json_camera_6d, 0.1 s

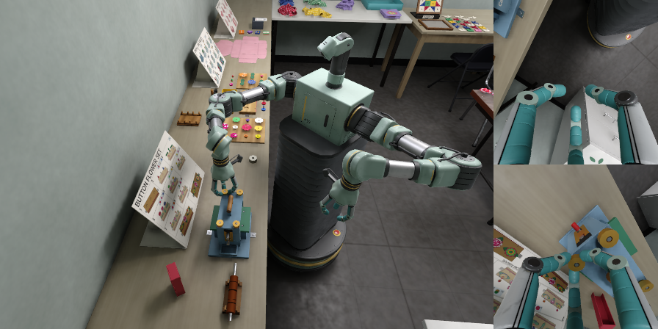R -88 106 1168, 4 77 64, 23 62 -75, 20, tips 0 -16 146, 17 5 145, -18 7 146. L 304 163 1005, -9 68 72, 45 -62 64, 36, tips 0 26 147, 22 -13 146, -23 -13 147. Base. Camera 1056, 0 -71 -70
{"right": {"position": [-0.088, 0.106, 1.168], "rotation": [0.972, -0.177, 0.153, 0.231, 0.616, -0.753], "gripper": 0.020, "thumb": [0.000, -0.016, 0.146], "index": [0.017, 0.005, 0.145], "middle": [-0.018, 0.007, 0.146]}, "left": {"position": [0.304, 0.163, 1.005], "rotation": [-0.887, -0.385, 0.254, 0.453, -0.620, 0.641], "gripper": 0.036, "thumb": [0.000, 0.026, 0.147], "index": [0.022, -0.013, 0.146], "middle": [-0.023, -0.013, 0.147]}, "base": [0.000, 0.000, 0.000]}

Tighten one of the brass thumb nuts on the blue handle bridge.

{"right": {"position": [-0.089, 0.108, 1.166], "rotation": [0.974, -0.170, 0.149, 0.223, 0.615, -0.756], "gripper": 0.007, "thumb": [0.000, -0.018, 0.146], "index": [0.017, 0.006, 0.145], "middle": [-0.018, 0.008, 0.146]}, "left": {"position": [0.304, 0.163, 1.005], "rotation": [-0.887, -0.385, 0.254, 0.453, -0.620, 0.641], "gripper": 0.035, "thumb": [0.000, 0.026, 0.147], "index": [0.022, -0.013, 0.146], "middle": [-0.023, -0.013, 0.147]}, "base": [0.000, 0.000, 0.000]}
